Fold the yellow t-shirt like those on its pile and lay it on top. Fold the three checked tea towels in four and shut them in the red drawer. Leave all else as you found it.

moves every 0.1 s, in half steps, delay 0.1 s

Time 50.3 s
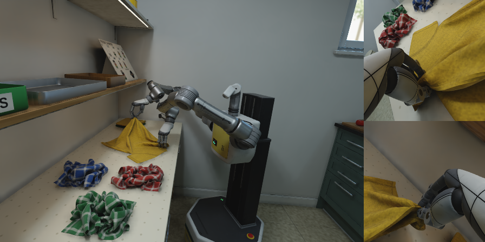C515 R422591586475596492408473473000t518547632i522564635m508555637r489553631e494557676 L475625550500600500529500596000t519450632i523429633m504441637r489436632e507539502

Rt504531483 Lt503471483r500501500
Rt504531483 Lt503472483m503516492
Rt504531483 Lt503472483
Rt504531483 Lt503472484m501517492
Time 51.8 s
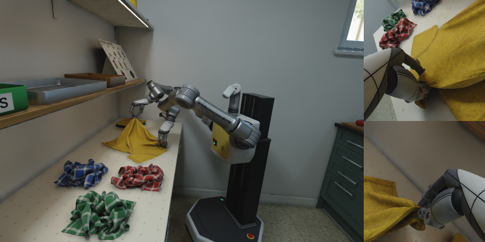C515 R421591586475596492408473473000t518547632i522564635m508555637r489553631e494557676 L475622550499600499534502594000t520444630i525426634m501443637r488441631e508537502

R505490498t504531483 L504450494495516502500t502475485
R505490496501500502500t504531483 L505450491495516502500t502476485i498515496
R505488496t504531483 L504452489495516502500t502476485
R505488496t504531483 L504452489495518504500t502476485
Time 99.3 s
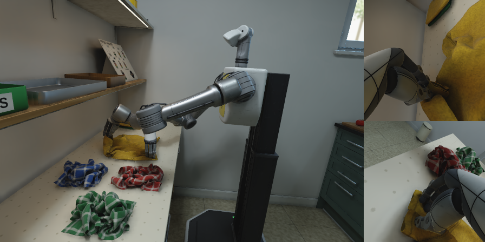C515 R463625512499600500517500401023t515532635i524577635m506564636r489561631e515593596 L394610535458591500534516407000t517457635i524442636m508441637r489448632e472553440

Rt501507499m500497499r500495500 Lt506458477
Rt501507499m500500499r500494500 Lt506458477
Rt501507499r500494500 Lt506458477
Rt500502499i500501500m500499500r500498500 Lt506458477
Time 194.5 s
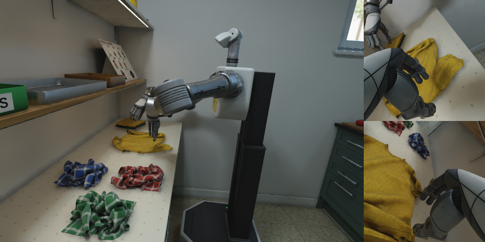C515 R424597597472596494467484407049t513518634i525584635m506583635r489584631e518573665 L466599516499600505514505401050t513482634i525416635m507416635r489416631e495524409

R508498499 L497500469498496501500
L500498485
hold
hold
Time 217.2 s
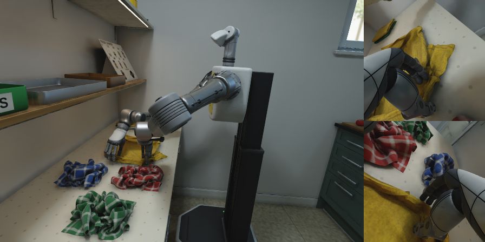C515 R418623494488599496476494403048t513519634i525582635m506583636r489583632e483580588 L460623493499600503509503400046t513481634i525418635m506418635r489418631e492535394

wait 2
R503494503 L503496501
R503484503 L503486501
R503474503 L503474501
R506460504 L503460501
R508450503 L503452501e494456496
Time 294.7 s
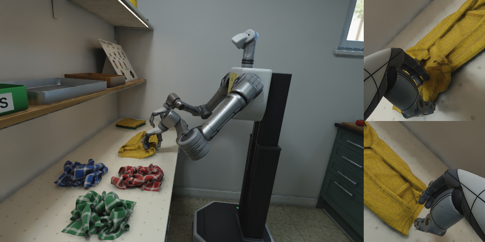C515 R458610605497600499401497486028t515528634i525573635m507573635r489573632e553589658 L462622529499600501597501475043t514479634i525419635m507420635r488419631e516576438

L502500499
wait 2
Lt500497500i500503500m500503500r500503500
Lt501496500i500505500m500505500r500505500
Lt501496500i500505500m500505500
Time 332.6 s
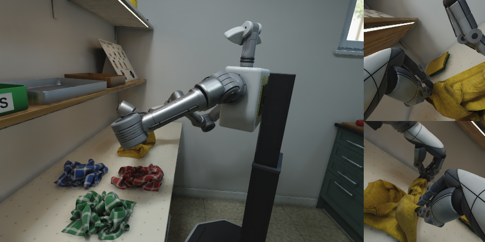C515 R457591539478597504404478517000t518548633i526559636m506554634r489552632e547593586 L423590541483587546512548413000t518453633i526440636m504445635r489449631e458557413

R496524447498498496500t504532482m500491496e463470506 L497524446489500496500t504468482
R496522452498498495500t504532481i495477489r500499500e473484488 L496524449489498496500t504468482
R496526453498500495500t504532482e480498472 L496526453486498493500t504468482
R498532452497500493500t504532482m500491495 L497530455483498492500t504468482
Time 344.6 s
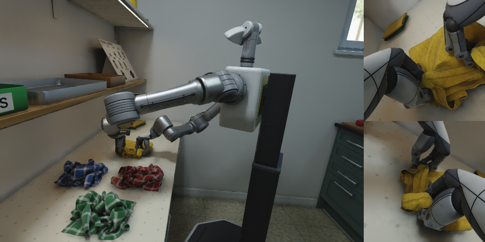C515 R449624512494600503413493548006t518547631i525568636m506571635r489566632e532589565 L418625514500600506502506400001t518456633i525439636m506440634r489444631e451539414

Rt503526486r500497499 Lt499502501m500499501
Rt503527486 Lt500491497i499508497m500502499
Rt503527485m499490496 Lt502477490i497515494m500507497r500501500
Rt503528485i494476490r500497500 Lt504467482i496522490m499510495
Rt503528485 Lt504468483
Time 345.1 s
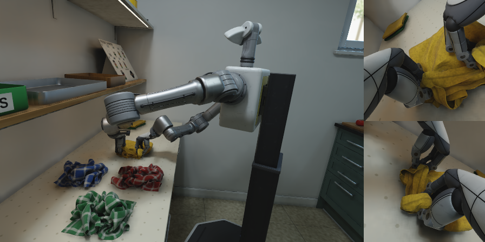C515 R449624512494600503413493548005t518547631i528566636m507571635r489565632e532589565 L418625514500600506502506400000t518455633i525439635m506443633r489444631e451539414

Rt503528485 Lt504469483i496523490m500505498
Rt503528485 Lt504469483r500501500
Rt503528485 Lt504469483i495524490m500504499
Rt503528485 Lt503470483r500502500
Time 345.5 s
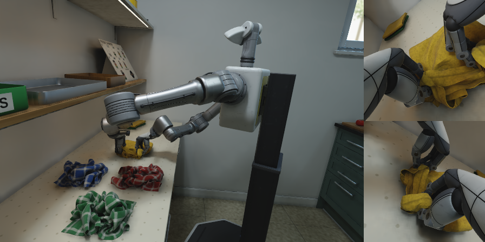C515 R449624512494600503413493548005t518547631i527567636m506571635r489565632e532589565 L418625514500600506502506400000t518451632i528439636m506448632r489445631e451539414

Rt503528485 Lt503470484m500505498
Rt503528485 L506506499t504469483i492524489m500505498r500502500
Rt503528485i495475490 Lt504469483
Rt503528485 Lt504469483i492525489
Rt503528485m500490496 Lt504469483
Rt503528485r500497499 Lt504469482m500505497r500501500
R506502499t503528485 L506502499t504468482i492526488
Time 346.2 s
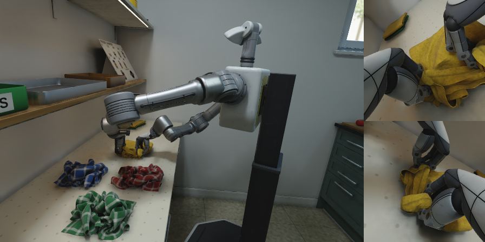C515 R449624512494600503413493548005t518547631i528566636m506571635r489565632e532589565 L418625514500600505502505400000t518451632i528439637m506449632r489448631e451539414

R506496499t503528485 L506496499501500502500t504468482
R506490499498500501500t503528485 L506488499503500503500t504468482
R506482499501500502500t503528485 L506480499506500504500t504468482m499505498
R507474501502498504500t503528485 L507474501507498506500t504468482
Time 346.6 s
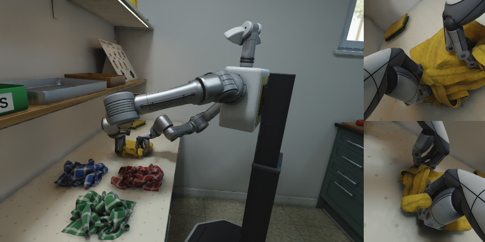C515 R450623512494600503413493548004t518547631i528566636m507570634r488564632e532589565 L419624514499600507502507400000t518451632i528439637m507449632r489449631e451539413

R507470501502498505500t503528485m500490497 L505470502507498506500t504468482
R506470504503498507500t503528485 L506470504510498507500t504468482m499505497
R506472504504498509500t503529485 L506472504510498508500t504468482
R506474504505498511500t503529485i493476490m499490496r500498500 L506476504510498508500t504468482
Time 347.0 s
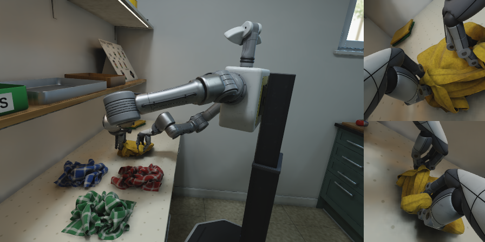C515 R451618512490599505412489547004t518547631i528565636m507570635r488563632e532589566 L419618514495599512503512401000t519450632i528439637m506450632r489449631e453537408

R504478505506498508500t503529485 L506476504510498507500t504469482
R504482505505500506500t503529484i494474489m499489495 L506482504509498505500t504469482
R503486503502500504500t503529484r500498499e494492507 L504486505506498504500t504469482
Rt503529484m500490496 Lt504469482
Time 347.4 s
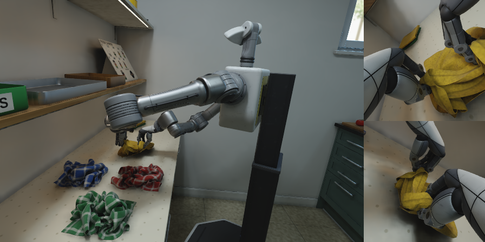C515 R451613513484598508413482546004t518548632i524567636m506569635r488562632e532588568 L419613515489598519504520402000t519449632i528438637m505451631r489449631e455539404

R503496501501500502500t503529484 Lt504469482
Rt503529484 Lt504469482
Rt503529484 Lt504469482
Rt503529484 Lt504469482
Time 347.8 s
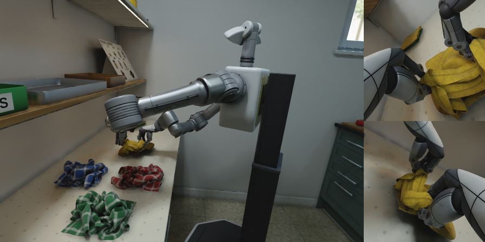C515 R451612513482598509413480545004t518547632i521567636m506568634r488561631e531587569 L419613515489597520504521402000t519449632i528438637m505452631r489449631e455539404

Rt503529484 L503500501t504469482
Rt503529484 L502504499499502498500t504469482
Rt503529484 L502512499498502495500t504469482
Rt503529484 L502518499494502492500t504469482
Rt503529484 L504522498493502490500t504469482
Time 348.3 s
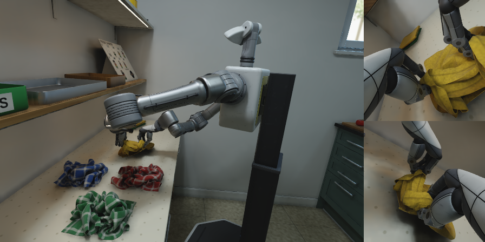C515 R451612513482598509413480545004t518547632i521567636m506568634r488561631e531587569 L419615515492598519503519402000t519449632i528438637m505452631r489449631e455538405

Rt503529484 L503520497494502492500t504469482e488488521
R503498501t503529484 L504516498495502494500t504469482e487490524
Rt503529484 L502512499495502494500t504469482
Rt503529484 L503506501t504469482
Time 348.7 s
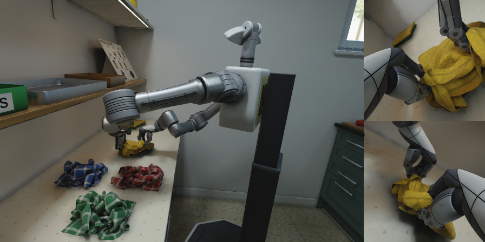C515 R451612513482598509413480545004t518547632i521567636m506568634r488561631e531587569 L419620514498599515503515401000t519449632i528438637m505452631r489449631e452536409

Rt503529484 L504502500t504469482
Rt503529484 Lt504469482
Rt503529484 Lt504469482
Rt503529484 Lt504469482
Rt503529484 Lt503470483r500499500
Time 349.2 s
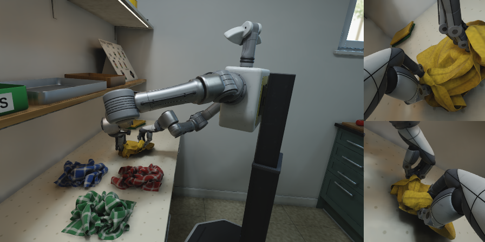C515 R451612513482598509413480545004t518547632i521567636m506568634r488561631e531588569 L419621514499599514503514401000t519449632i528438637m505452631r489449631e452536410

Rt503529484 Lt501484492i494516493m501494502r500491502
Rt503529484 Lt497512500i499491499m501481504r500477502
Rt503529484 Lt495529502i499481499m501467505r500467501
Rt503529484 Lt494533503i499477498m500473503r500478499
Rt503529484 Lt495527501i498482499m500484500
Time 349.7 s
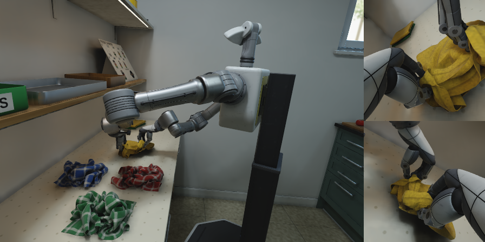C515 R451612513482598509413480545004t518547632i521567636m506568634r488561631e531588569 L419621514499599514503514401012t517460633i527430636m506433635r488427633e452536410

Rt503529484 Lt498512499m500491499r500495499
Rt503529484 Lt499505500i499498500
Rt503529484 Lt500501500
Rt503529484
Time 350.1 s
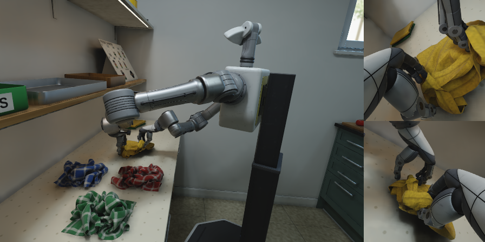C515 R451612513482598509413480545004t518547632i521567636m506568634r488561631e531588569 L419621514499599514503514401055t513485634i525413635m506414635r488414632e452536410

Rt503529484
Rt503529484
Rt503529484
Rt503529484
Rt503529484
Rt503529484
Rt503529484
Rt503529484
Rt503529484 L503496501
Rt503529484 L503490497
Rt503529484 L503484492
Rt503529484 L505480491
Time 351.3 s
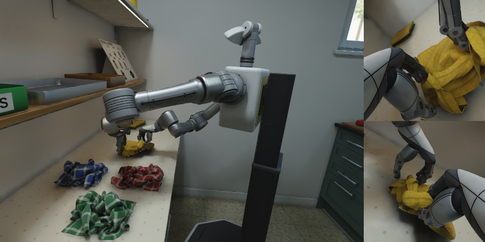C515 R451612513482598509413480545004t518547632i521567636m506568634r488561631e531588569 L419619513499599514503514401056t513485634i525413635m506413635r488413632e452535410

Rt503529484 L504482494
Rt503529484 L503488497
Rt503529484
Rt503529484
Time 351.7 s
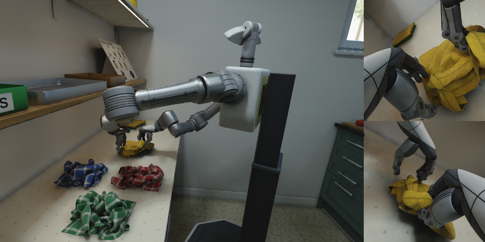C515 R451612513482598509413480545004t518547632i521567636m506568634r488561631e531588569 L419617512499599514503514401056t513485634i525413635m506413635r488413632e452533408

Rt503529484
Rt503529484
Rt503529484
Rt503529484 L504498500
Rt503529484 L505502502
Rt503529484 L505506502
Rt503529484 L508510503
Rt503529484 L508510503
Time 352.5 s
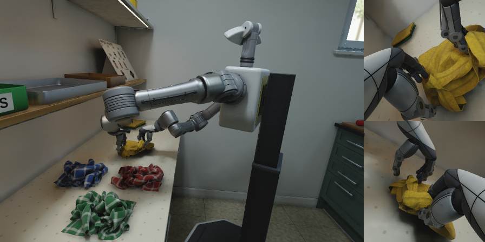C515 R451612513482598509413480545004t518547632i521567636m506568634r488561631e531588569 L420618512499599514503514401056t513485634i525413635m506413635r488413632e452534408

Rt503529484 L506510504499498498500
Rt503529484 L505508502
Rt503529484 L505504502
Rt503529484
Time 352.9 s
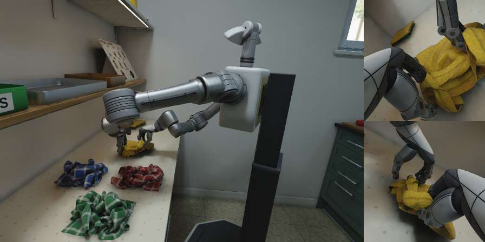C515 R451612513482598509413480545004t518547632i521567636m506568634r488561631e531588569 L420620513500599514504514401056t513485634i525413635m506413635r488413632e452536409

Rt503529484
Rt503529484 L504498500
Rt503529484
Rt503529484
Rt503529484 L503502503
Rt503529484 L503512503
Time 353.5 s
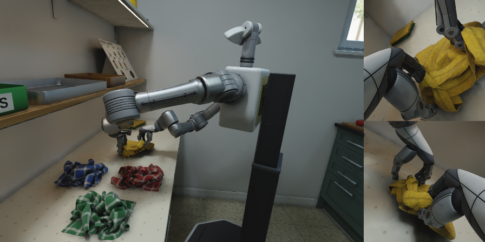C515 R451612513482598509413480545004t518547632i521567636m506568634r488561631e531588569 L420621513500599514504514401056t513485634i525413635m506413635r488413632e452536409

Rt503529484 L503518503
Rt503529484 L503518503
Rt503529484 L503512503
Rt503529484 L503508503
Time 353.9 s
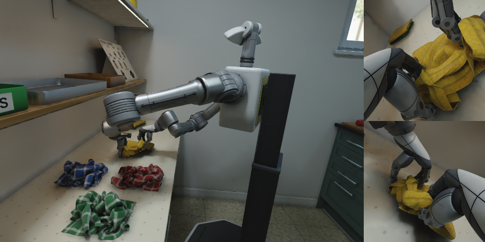C515 R451612513482598509413480545004t518547632i521567636m506568634r488561631e531588569 L420624513500599514504514401056t513485634i525413635m506413635r488413632e452538410

Rt503529484 L503506503
Rt503529484 L503504501
Rt503529484
Rt503529484
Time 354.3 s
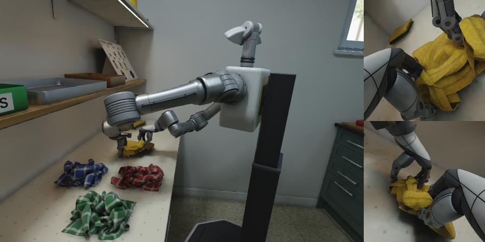C515 R451612513482598509413480545004t518547632i521567636m506568634r488561631e531587569 L420624513500599513504513401056t513486634i525413635m506413635r488413632e452538410

Rt503529484 Lt500499501
Rt503529484 Li500500501
Rt503529484
Rt503529484 Lt500499500
Rt503529484
Rt503529484 Lt501497500i500504500m500503501r500504500
Rt503529484 L503502501t501493500i500507499m500507500r500507500
Rt503529484 Lt502490500i500510499m500510500r500510500
Rt503529484 Lt502488500i500511500m500511500r500511500
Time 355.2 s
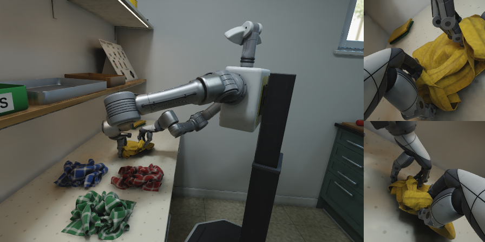C515 R451612513482598509413480545004t518547632i521567636m506568634r488561631e531587569 L420624513500599513504513401052t513485634i525417636m506416636r488417632e452538410

Rt503529484 Lt502488500i500511500m500511500r500511500
Rt503529484 Lt502489500i500511500m500511500r500511500
Rt503529484 Lt502488500i500509500m500511500r500506500
Rt503529484 Lt502487500m500506500r500506500
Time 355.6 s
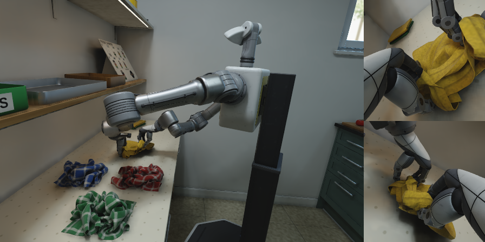C515 R451612513482598509413480545004t518547632i521567636m506568634r488561631e531588569 L420624513500599513504513401028t514474635i525430636m506430636r488431632e452538410

Rt503529484 Lt501494499i500502499m500501499r500505500
Rt503529484 L504500500t501485495i498512497m500506498r500508500
Rt503529484 L504502500t503474489i497519493m500511496r500508500
Rt503529484 Lt503472488i497520493m500512496
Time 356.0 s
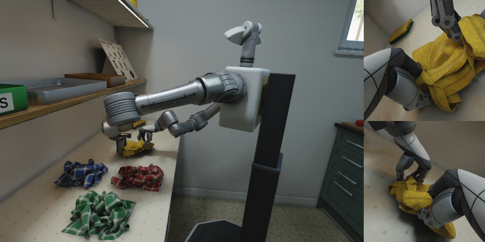C515 R451612513482598509413480545004t518547632i521567636m506568634r488561631e531588569 L420625513500599514504514401009t516462634i525437635m506436635r488438632e452539410

Rt503529484 Lt502478490i498515493m500507497
Rt503529484 L503502501t501482492i498514494m499504498r500502499
Rt503529484 Lt501485494i498512496m499503499
Rt503529484 Lt500489497i499510497m500503500r500502500
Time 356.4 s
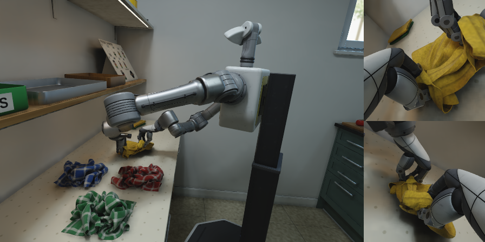C515 R451612513482598509413480545004t518547632i521567636m506568634r488561631e531587569 L420625514500599514504514401000t518457632i525440635m507443633r489444632e452539410

Rt503529484 L503504501t500493498i499509498m500502500
Rt503529484 L503504501t500495499i499507498m500501500r500502500
Rt503529484 Lt500497499i499506498m500501500r500502500
Rt503529484 Lt500498500i499504499m500500501
Rt503529484 Lt500499500
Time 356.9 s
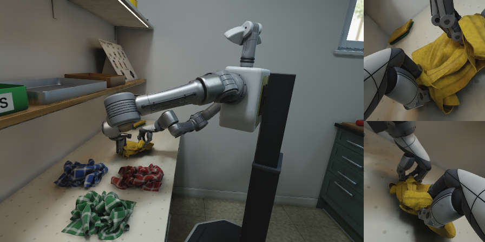C515 R451612513482598509413480545004t518547632i521567636m506568634r488561631e531587569 L420625514500599514504514401000t517459634i525442635m506444635r489447632e452539410

Rt503529484 L504504498t500499500i500503499
Rt503529484 Lt500499500r500501500
Rt503529484 Lt499500500
Rt503529484 Li499502500
Rt503529484
Rt503529484
Rt503529484
Rt503529484 Li500502499
Rt503529484
Rt503529484
Rt503529484 Lt501492498i499506498m500502499
Rt503529484 Lt502479492i497513495m500506498
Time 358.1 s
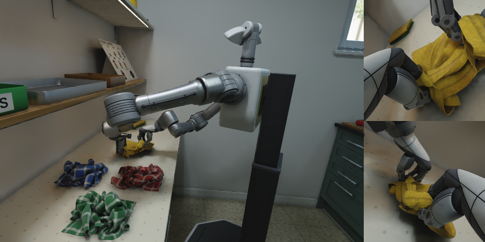C515 R451612513482598509413480545004t518547632i521567636m506568634r488561631e531587569 L420625514500599514504514401001t517461634i525442636m506444635r489448632e452539410

Rt503529484 Lt504467484i496520490m500509495
Rt503529484 Lt504464482i496523489m499510495
Rt503529484 Lt504465482i496523489
Rt503529484 Lt504465482m499508496
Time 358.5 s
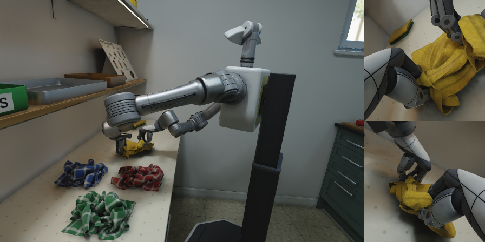C515 R451612513482598509413480545004t518547632i521567636m506568634r488561631e531587569 L421625514500599514504514401000t517457633i524442636m506448633r489449632e452539410

Rt503529484 Lt504465481i496525488m500506497
Rt503529484 Lt504465481
Rt503529484 Lt504465481i495526488m500503499
Rt503529484 Lt504465481
Rt503529484 Lt504465481
Rt503529484 Lt504465481i494527488m500502499
Rt503529484 L503498501t504465482
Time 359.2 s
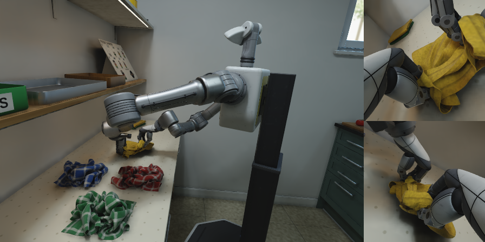C515 R451612513482598509413480545004t518547632i521567636m506568634r488561631e531587569 L420625513500599514504514401000t518456633i525441636m506454630r489448632e452539410

Rt503529484 L504496500501500502500t504465482m500503499
Rt503529484 L504492500502500504500t504466482
Rt503529484 L504484500502500505500t504466481i492528487
Rt503529484 L503476501502498505500t504466481i492529487m499504498
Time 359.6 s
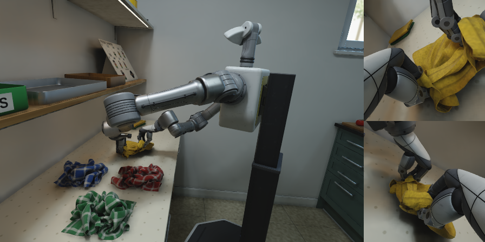C515 R451612513483598509413480545004t518547632i521567636m506568634r488561631e531588569 L420624513499599515504515401000t518454633i527440637m506454631r489448632e452539410

Rt503529484 L503470501503498507500t504465481
Rt503529484 L503468503505498506500t504465481
Rt503529484 L502468505508498507500t504465481
Rt503529484 L502470505508498507500t504465481
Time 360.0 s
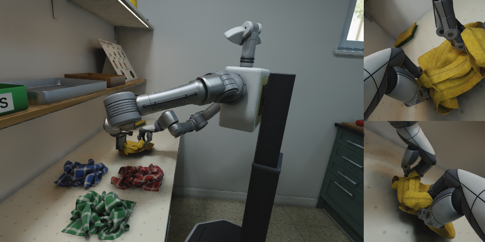C515 R451612513482598509413480545004t518547632i521567636m506568634r488561631e531588569 L420619514494598518504518402000t518454633i527441637m505456630r488449631e454538406

Rt503529484 L502474505506496508500t504465481
Rt503529484 L502476505505498506500t504465481
Rt503529484 L504484505504498505500t504465481
Rt503529484 L502488505503498503500t504465481
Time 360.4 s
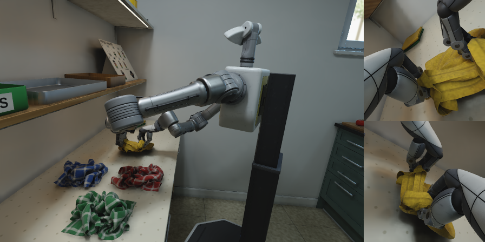C515 R451612513482598509413480545004t518547632i521567636m506568634r488561631e531588569 L420613515489597522505523403000t518454633i527441637m505456630r488449631e456539403

Rt503529484 L503494503503500501500t504465481
Rt503529484 Lt504465481
Rt503529484 Lt504465481
Rt503529484 Lt504465481
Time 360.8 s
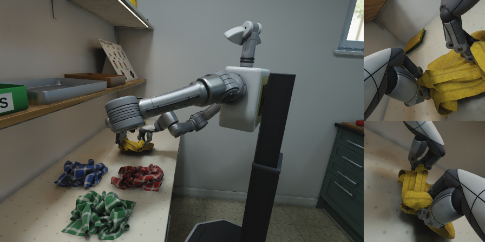C515 R451612513482598509413480545004t518547632i521567636m506568634r488561631e531588569 L419612515488596524505525403000t518454633i527441637m505456630r488449631e457540402

Rt503529484 Lt504465481
R503494501501500502500t503529484 L503494503501500502500t504465481
R503488503502500505500t503529484 L504486505504500505500t504465481
R505478506504498509500t503529484 L507478506510500507500t504465481
R509470509506498513500t503529484 L508472507514500511500t504465481
R508464512507498516500t503529484 L508468512517498512500t504465481
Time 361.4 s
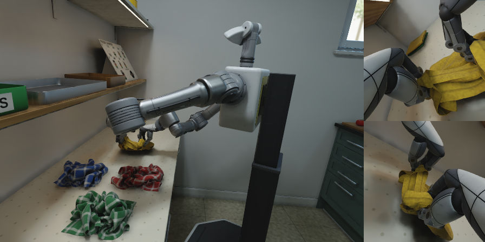C515 R451610514479597510413476544004t518547632i521567636m506568634r488561631e531587570 L420609516485595527505528404000t518454633i527441637m505456630r488449631e458542401

R508460514508498518500t503529484 L509462516519498513500t504465481
R508460518511496519500t503529484 L510460517520500515500t504465481
R509460520511496519500t503529484e494484531 L509462520521500517500t504465481
R507460521509498520500t503529484 L510462522520498515500t504465481
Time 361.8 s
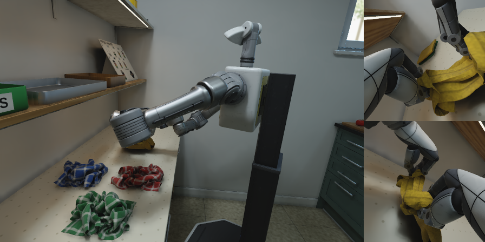C515 R452602517466593516417462540003t518547632i521567636m506568635r488561631e532586574 L420601519476589539502541409000t518454633i527441637m505456630r488449631e463550397

R509460524509498520500t503529484 L509462524520498515500t504465481
R510460526509498520500t503529484 L510462526522500514500t504465481
R510462526509498520500t503529484 L510464526522500514500t504465481
R511464528510498522500t503529484e501482537 L509464529522502514500t504465481
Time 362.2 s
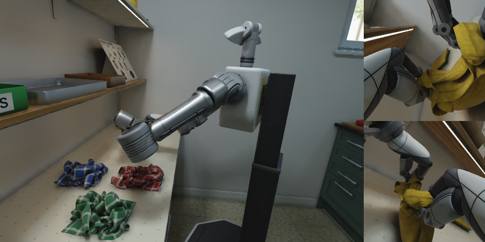C515 R453593522452585521422448535003t518548632i520567636m506568635r488561631e532583581 L422593525466579552497554416000t518454633i527441637m505456630r488449631e469562397

R512464532510498522500t503529484 L510464531523502512500t504466481
R512464536510498522500t503529484 L511464534523502512500t504466481
R511464539510498522500t503529484 L511466539523502512500t504466481
R512466541510498522500t503528484 L512466541521502512500t504466481
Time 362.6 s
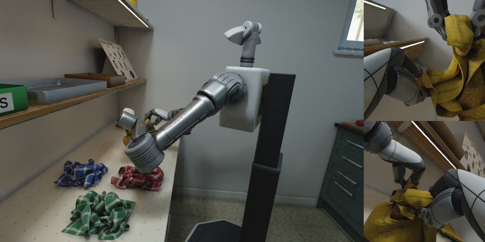C515 R454585529439575526432434530003t518548631i520567636m506568635r488561631e533580590 L423585532461566564491566426000t518454633i527441637m505456630r488449631e473572401

R513466543510500522500t503528484e513478547 L511464543521502512500t504466481
R513468543510500522500t503528484e512476545 L511466543520502511500t504466481
R511472539509498520500t503528485e515480544 L511470539519502509500t504466481
R509476533506498517500t503528485i501472488e515484537 L510476533517502508500t504466481
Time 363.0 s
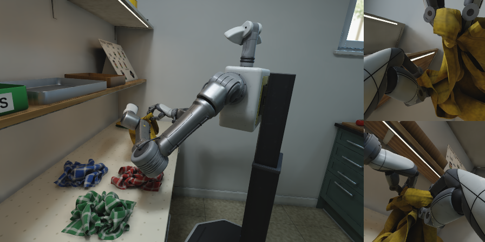C515 R456577538427562530443421524003t519549631i520568637m506568635r488561631e536576599 L424577541457552574484576437000t518453633i527441637m505456630r488449631e476581410

R508482527505500511500t503528485 L507482525512502508500t504466481
R506488517503500507500t503528485 L506488517509500505500t504466481
Rt503528485 Lt504466481
Rt503528485 Lt504466481
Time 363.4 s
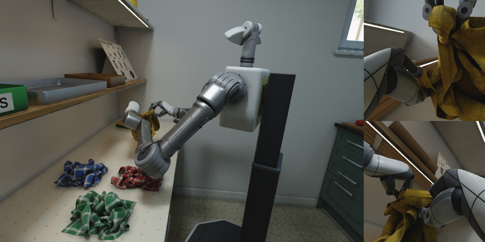C515 R457573544422554532450416520003t519549631i521568637m506568635r488561631e538573605 L425573547455543579479581445000t518453633i527440637m505456630r488449631e478586416

Rt503528485 Lt504466481
Rt503528484i500471488 Lt504466481
Rt503528484 Lt504466481
Rt503528484r500499500 Lt504466481
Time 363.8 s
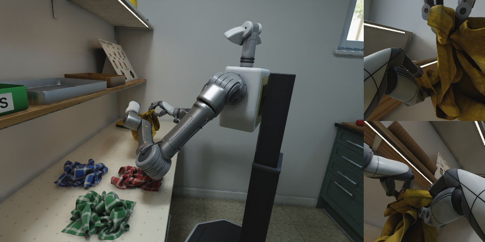C515 R457573544422553532450415520003t519549631i522568637m506568635r488561631e538573605 L425573547455542579479581445000t518453633i527440637m505456630r488449631e478587417

Rt503528484m499489495 Lt504466481 B502498500
Rt503528484 Lt504466481 B508492500
Rt503528484 Lt504466481 B517481500
Rt503528484 Lt504466481 B526471501
